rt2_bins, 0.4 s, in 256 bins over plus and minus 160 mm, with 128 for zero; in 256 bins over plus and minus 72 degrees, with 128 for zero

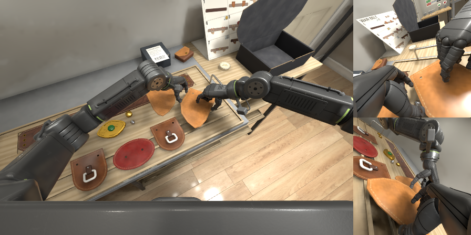R 481 -113 68, 7 20 -98, 40 89 21, 33, tips 12 8 104, 13 71 105, 5 37 62, -8 34 55, -17 32 50. L 535 -28 61, -13 -28 -95, -90 44 -1, 29, tips 12 -10 104, 13 -68 106, 5 -37 62, -8 -34 56, -18 -33 50. Base. Head 0 58. Camera 123 -1 552, 53 0 -85, 0 -100 0

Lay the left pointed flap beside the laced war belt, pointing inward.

0 128 128 128 128 128 128 198 128 128 128 128 128 128 128 128 128 128 128 128 128 128 128 128 128 128 128 128 128 163 128 128 128 128 128 128 128 128 128 128 128 128 128 128 128 128 128 130 128 128
